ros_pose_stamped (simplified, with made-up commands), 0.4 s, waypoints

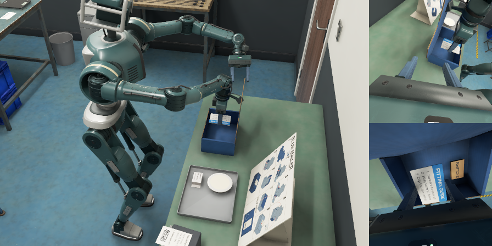R 522 26 905, -1 0 -100, 3 -100 0, 69. L 587 225 1007, 18 -78 -61, -98 -22 -1, 64. Base. Camera 667 -1405 2080, -17 74 -65, 98 22 -1
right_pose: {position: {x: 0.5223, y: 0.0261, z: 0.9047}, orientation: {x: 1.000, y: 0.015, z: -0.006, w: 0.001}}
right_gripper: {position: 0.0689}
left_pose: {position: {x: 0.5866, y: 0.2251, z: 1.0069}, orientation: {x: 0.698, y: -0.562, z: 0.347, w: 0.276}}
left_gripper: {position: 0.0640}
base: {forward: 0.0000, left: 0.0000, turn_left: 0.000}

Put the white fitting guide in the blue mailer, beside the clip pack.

right_pose: {position: {x: 0.5239, y: 0.0341, z: 0.8339}, orientation: {x: 1.000, y: 0.011, z: -0.002, w: -0.001}}
right_gripper: {position: 0.0592}
left_pose: {position: {x: 0.5866, y: 0.2249, z: 1.0080}, orientation: {x: 0.697, y: -0.560, z: 0.349, w: 0.278}}
